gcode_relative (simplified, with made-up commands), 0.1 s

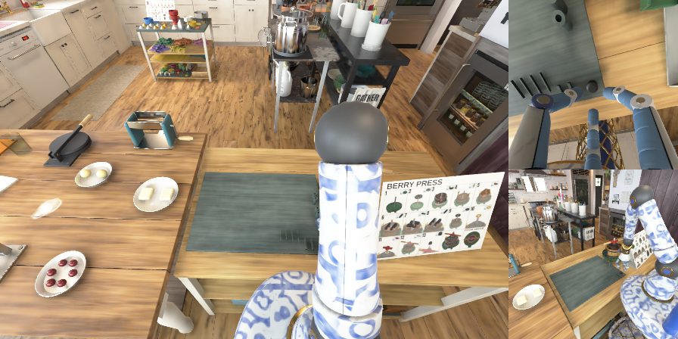R 363 -104 72, 0 0 -100, -71 -70 0, 35, tips 0 -26 147, 22 13 147, -22 13 147. Base. Camera 19 153 796, 68 1 -74, 2 -100 0

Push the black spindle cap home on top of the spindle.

G91 G1 X-0.1 Y0.4 Z-3.1 A0.0 B0.0 C0.0 S35.1
